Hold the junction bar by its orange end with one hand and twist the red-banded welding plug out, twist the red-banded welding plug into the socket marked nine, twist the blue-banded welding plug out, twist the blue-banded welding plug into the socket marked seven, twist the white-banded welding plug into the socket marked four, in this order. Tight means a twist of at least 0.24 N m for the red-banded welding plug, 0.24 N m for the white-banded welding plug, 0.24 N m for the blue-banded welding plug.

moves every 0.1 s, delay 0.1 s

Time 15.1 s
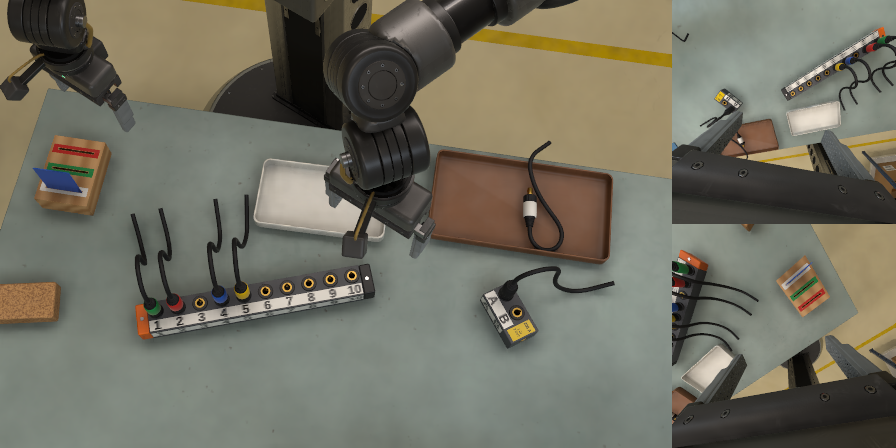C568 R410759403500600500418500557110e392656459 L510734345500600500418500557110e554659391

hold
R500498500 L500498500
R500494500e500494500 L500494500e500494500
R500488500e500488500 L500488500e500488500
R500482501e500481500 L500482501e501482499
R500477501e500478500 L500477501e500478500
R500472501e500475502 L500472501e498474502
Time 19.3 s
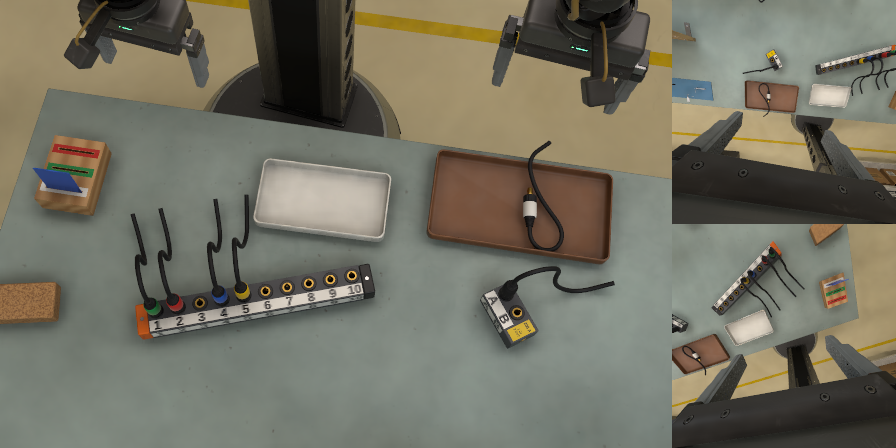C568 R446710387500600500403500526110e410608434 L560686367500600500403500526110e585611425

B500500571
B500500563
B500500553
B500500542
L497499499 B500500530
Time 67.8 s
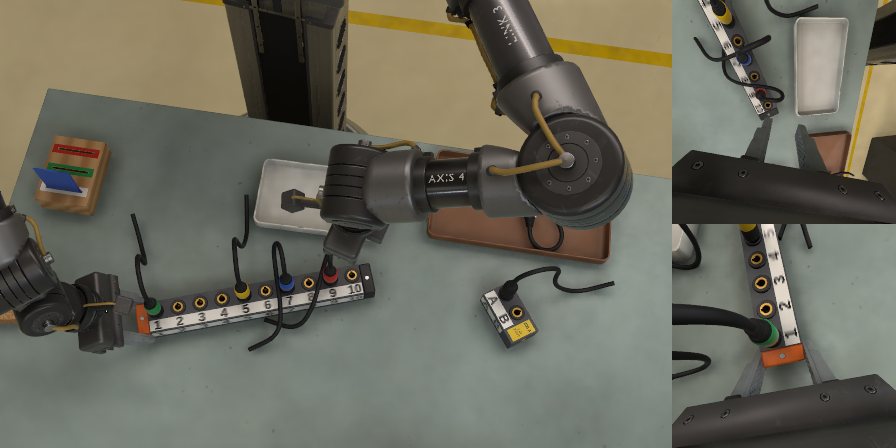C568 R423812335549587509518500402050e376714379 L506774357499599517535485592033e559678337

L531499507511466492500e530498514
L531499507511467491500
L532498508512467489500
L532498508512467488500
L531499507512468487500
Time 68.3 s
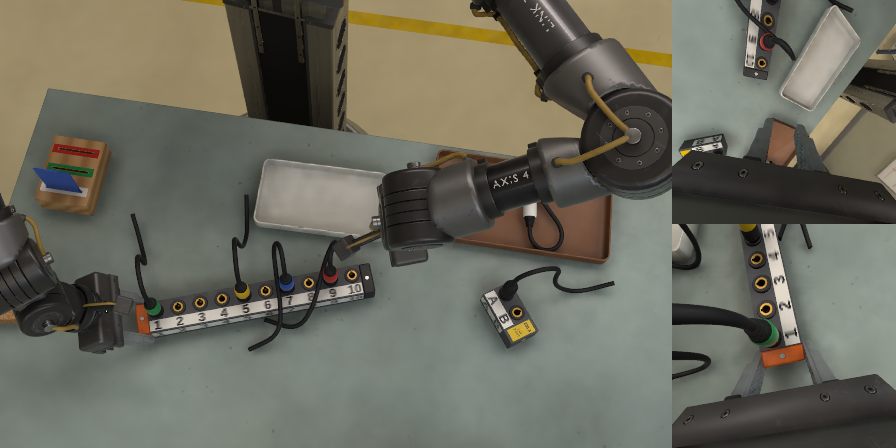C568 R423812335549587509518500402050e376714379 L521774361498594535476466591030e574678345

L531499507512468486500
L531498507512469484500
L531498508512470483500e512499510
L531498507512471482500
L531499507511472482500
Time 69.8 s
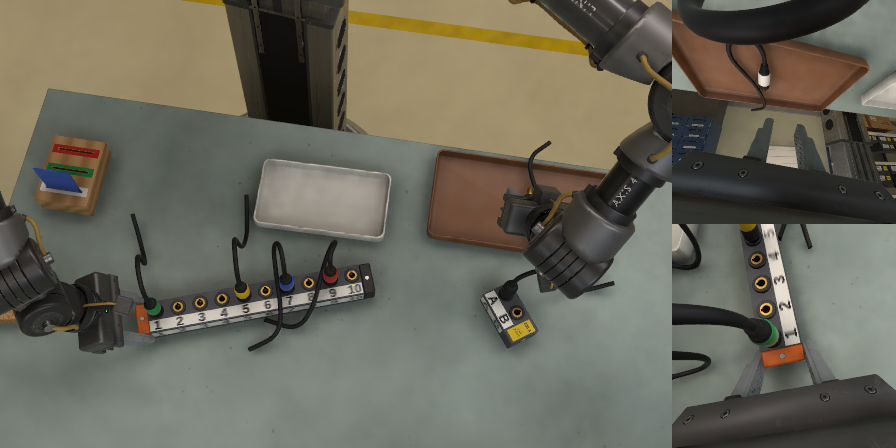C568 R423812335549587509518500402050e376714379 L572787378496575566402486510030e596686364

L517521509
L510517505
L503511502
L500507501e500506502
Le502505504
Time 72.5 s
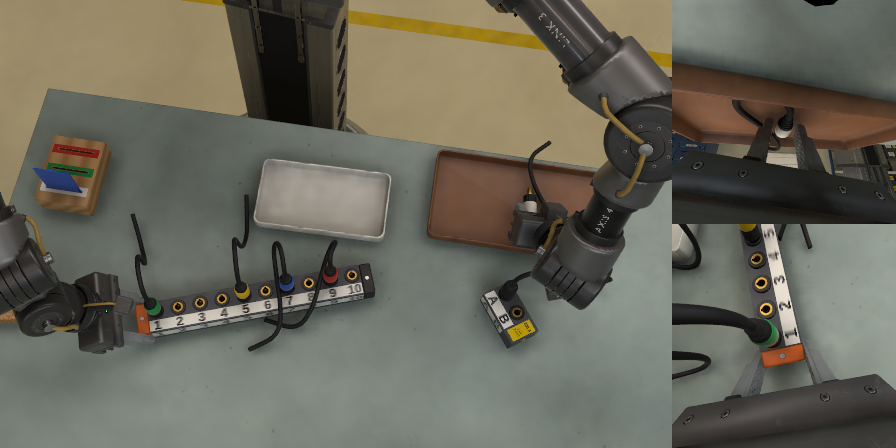C568 R423812335549587509518500402050e376714379 L579811382496575566401486510025e590704363

hold
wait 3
L500496500
L500491500
L500483500
L499476500
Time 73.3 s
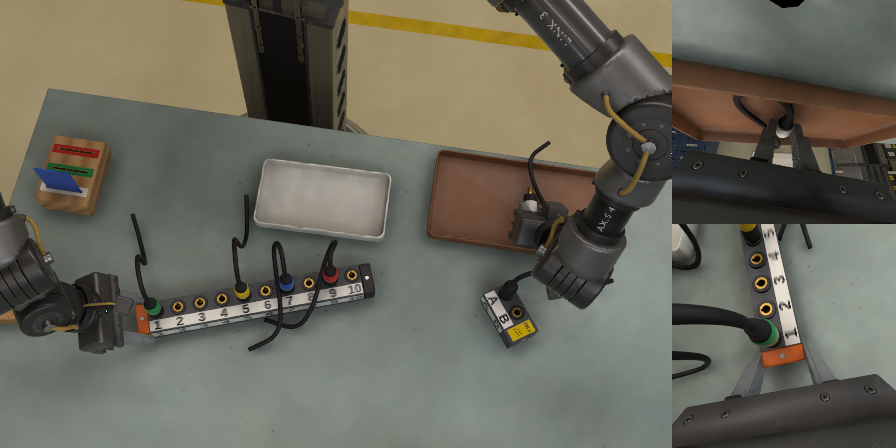C568 R423812335549587509518500402050e376714379 L579810382496575566401486510020e591703363

L495469498
L490464495
L482463490
L474463486
L467465483e494484489
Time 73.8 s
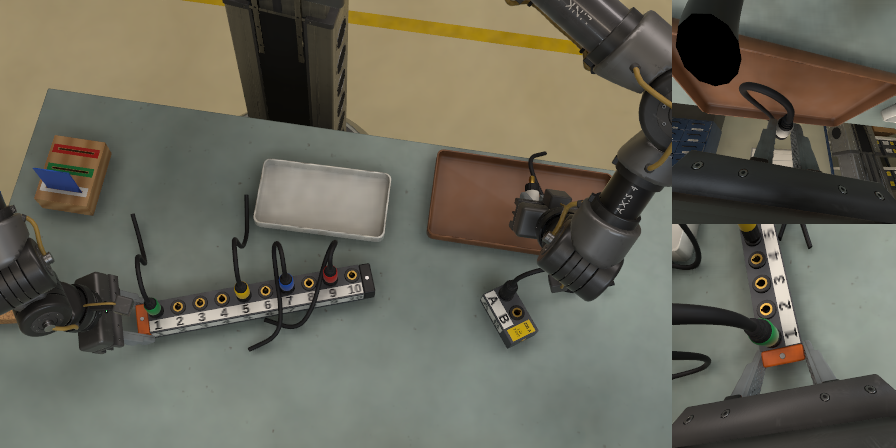C568 R423812335549587509518500402050e376714379 L576795380496575566401486510020e596693366

L464466481e488479483
L462466480e485481480
L461466479e482479479
L461466480e481480479
L461466480e478476478
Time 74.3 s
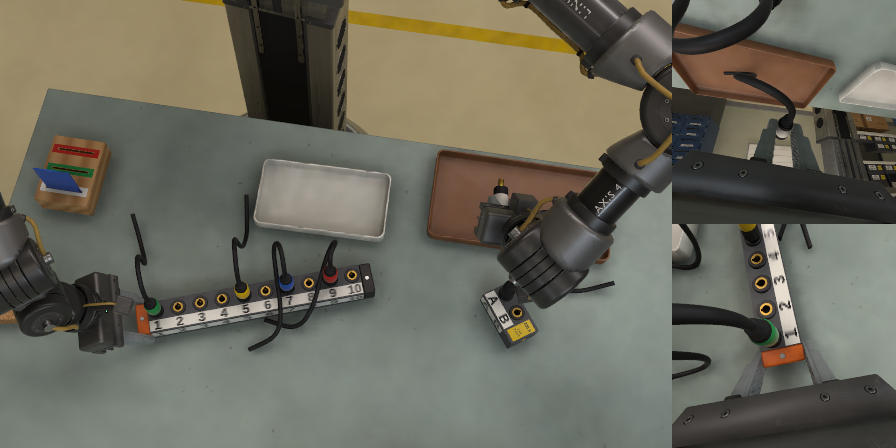C568 R423812335549587509518500402050e376714379 L558778371496575566401486510020e591684358

L461466480e477477479
L461466480e474471478
L463468481e474475481
L467471482e477479484
L475478486
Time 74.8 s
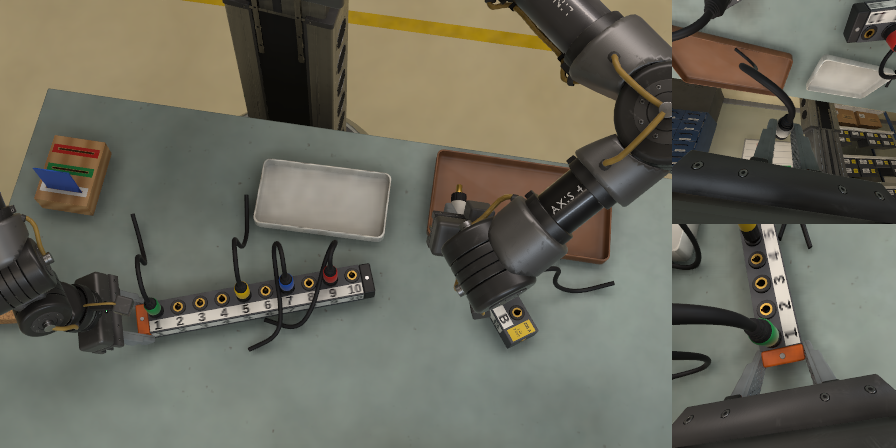C568 R423812335549587509518500402050e376714379 L540762361496575566401486510020e579672348

L483485491
L492493496e494492496
hold
hold
hold
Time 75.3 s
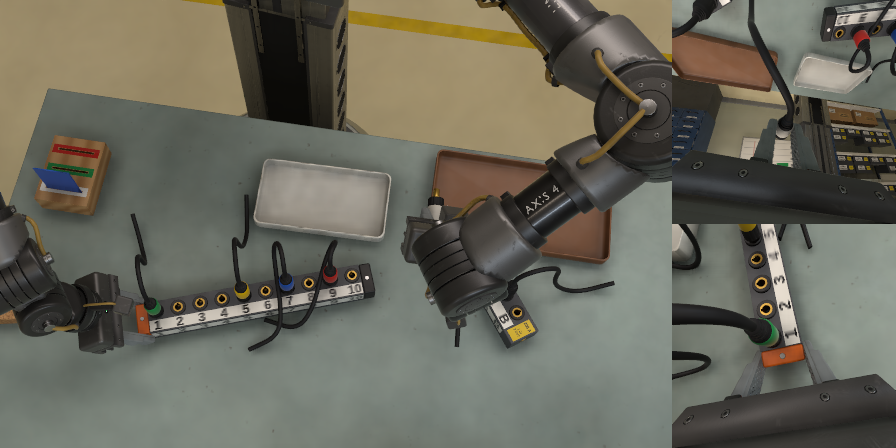C568 R423812335549587509518500402050e376714380 L532755357496575566401486510020e574667345

hold
hold
hold
hold
hold
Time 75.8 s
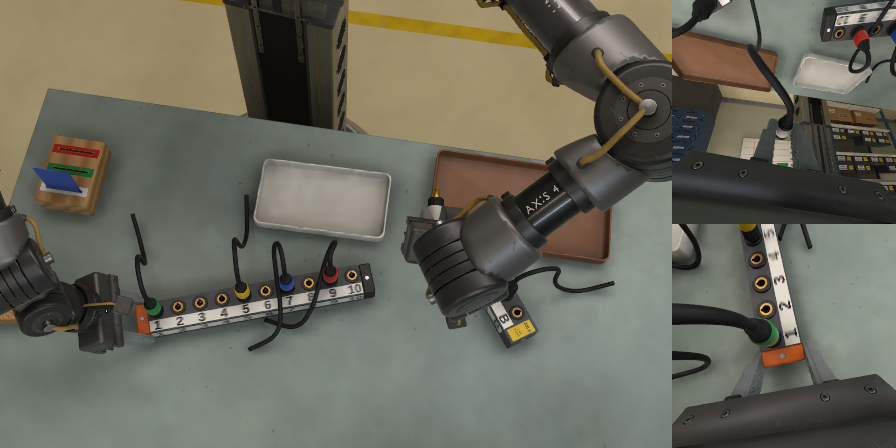C568 R423812335549587509518500402050e376714380 L532755357496575566401486510020e574667345

hold
hold
hold
hold
hold
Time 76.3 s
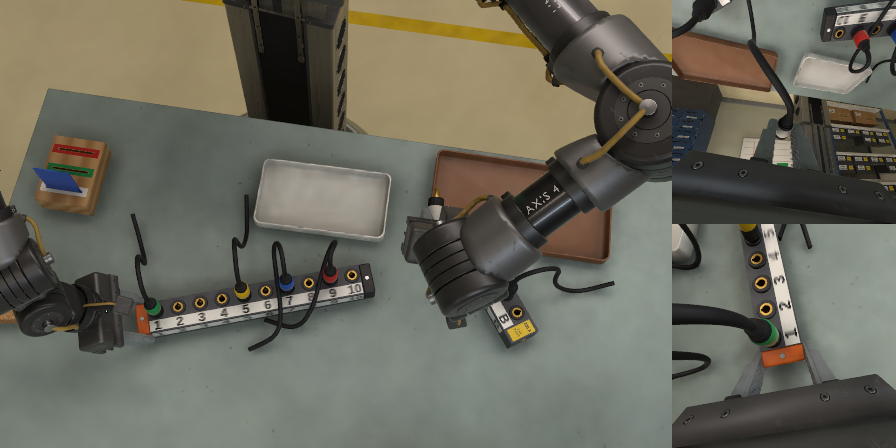C568 R423812335549587509518500402050e376714380 L532755357496575566401486510020e574667345

hold
hold
hold
hold
hold
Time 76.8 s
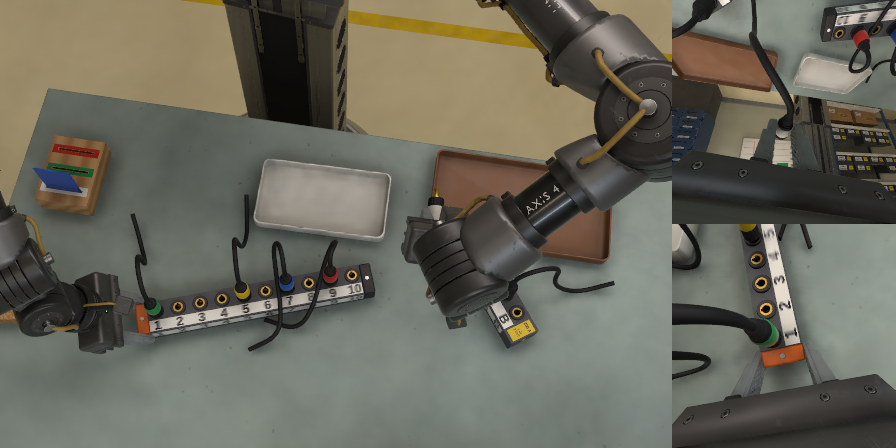C568 R423812335549587509518500402050e376714380 L532755357496575566401486510020e574667345

hold
R500499500e497501499 L500499500e501500501
Re495501499 Le502501501
Re493502499 Le502503502
Re491504499 L499498500e503504503
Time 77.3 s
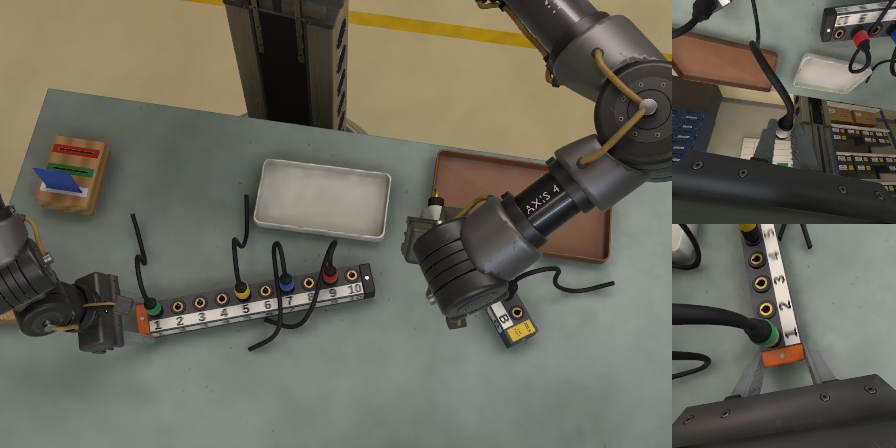C568 R423812335549587509518500402050e375715379 L532755357496575566401486510020e574668345

Re489505499 Le503506503
Re487506499 Le503508503
Re487507499 Le504509504
Re487508499 Le503509505
Re488509499 Le503509505
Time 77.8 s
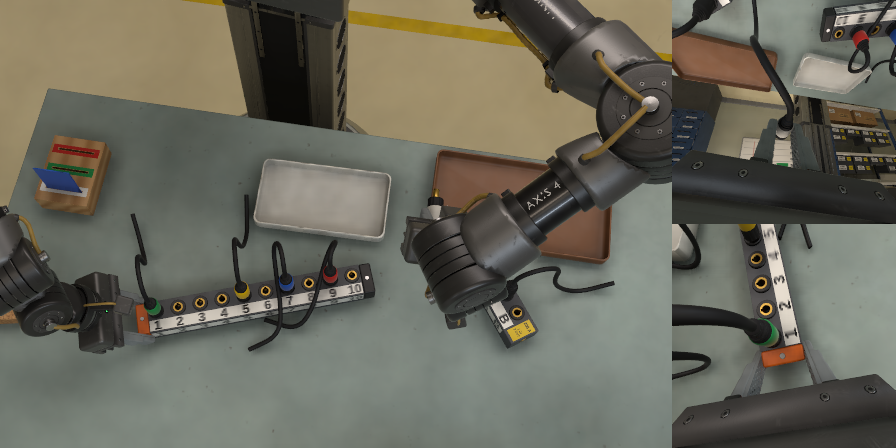C568 R423812335549587509518500402050e370717379 L532755357496575566401486510020e575671347

Re489509500 Le502510505
Re490509500 Le502509505
Re491509500 Le500506505
Re491508500 L500500501e500503505
Re492508500 Le499502504
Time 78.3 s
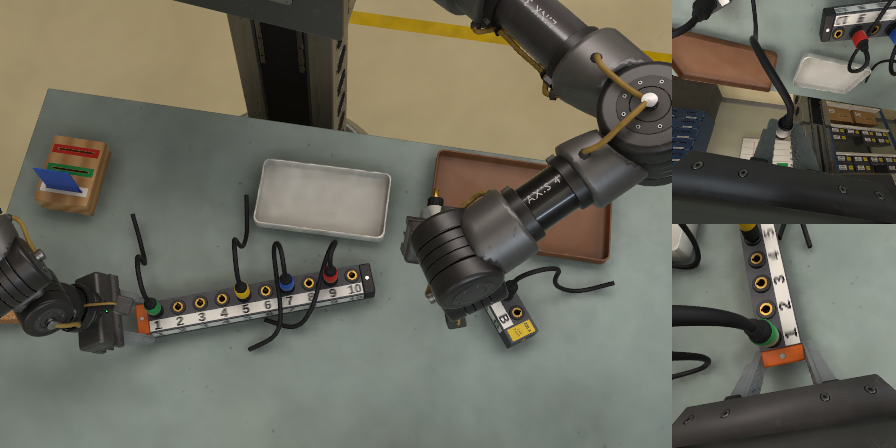C568 R423812335549587509518500402050e365722379 L532755357495575566402486510020e576675349

Re494507500 Le499502504
R500500500e495506500 L500500500e499501503
Re497504500 Le499501502
hold
hold
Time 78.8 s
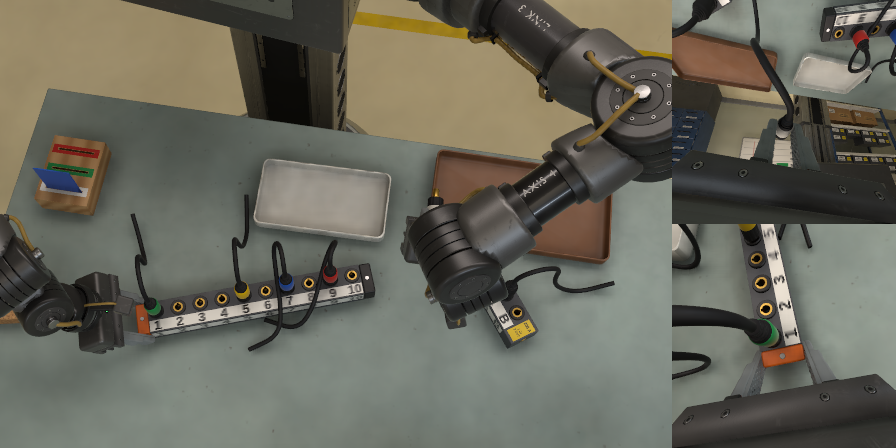C568 R423812335549587509518500402050e362725379 L532755357496575566401486510020e576676350

hold
hold
hold
L496500501499502502500
L491500501499505506500e496495500
